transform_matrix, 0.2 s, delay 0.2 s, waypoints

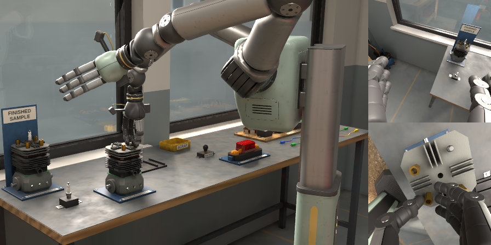R 553 -33 202, 1 0 -100, 75 -66 1, 17, tips 0 -18 145, 23 16 146, 0 16 146, -23 16 146. L 471 420 470, 86 -7 -50, -8 -100 0, 126, tips 0 76 145, 23 -74 147, 0 -74 147, -23 -74 147. Base. Camera -253 1536 661, 36 -91 -22, -93 -37 1
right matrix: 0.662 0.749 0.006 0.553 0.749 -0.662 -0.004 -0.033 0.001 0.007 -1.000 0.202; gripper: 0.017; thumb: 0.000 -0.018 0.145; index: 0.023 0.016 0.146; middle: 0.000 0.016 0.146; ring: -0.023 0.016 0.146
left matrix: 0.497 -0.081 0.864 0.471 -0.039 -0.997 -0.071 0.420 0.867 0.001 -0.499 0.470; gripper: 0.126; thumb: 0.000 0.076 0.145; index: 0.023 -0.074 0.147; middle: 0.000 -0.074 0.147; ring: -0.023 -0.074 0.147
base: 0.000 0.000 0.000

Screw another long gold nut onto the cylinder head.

right matrix: 0.430 0.903 0.006 0.552 0.903 -0.430 -0.001 -0.033 0.001 0.006 -1.000 0.202; gripper: 0.008; thumb: 0.000 -0.012 0.144; index: 0.023 0.013 0.146; middle: 0.000 0.013 0.146; ring: -0.023 0.012 0.145
left matrix: 0.496 -0.082 0.864 0.470 -0.039 -0.997 -0.072 0.421 0.867 0.002 -0.498 0.470
base: 0.000 -0.001 -0.001
